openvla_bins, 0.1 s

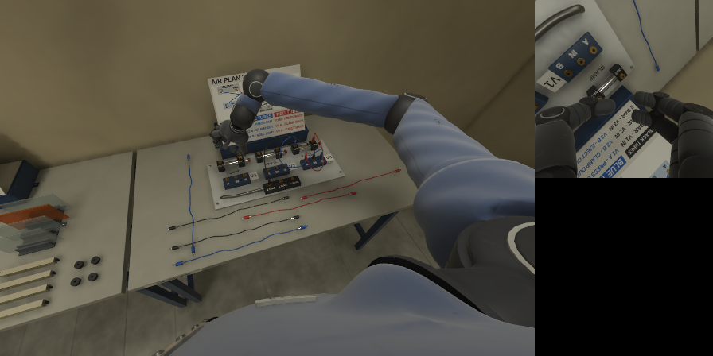R -167 -131 919, -36 26 89, -81 -56 -16, 25, tips 0 -24 159, 15 23 160, -15 23 160. Base. Head -16 53. Camera 830, 0 -59 -80

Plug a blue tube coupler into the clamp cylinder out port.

110 127 133 128 129 110 41 128 128 128 128 128 128 128 128 128 128 128 128 128 128
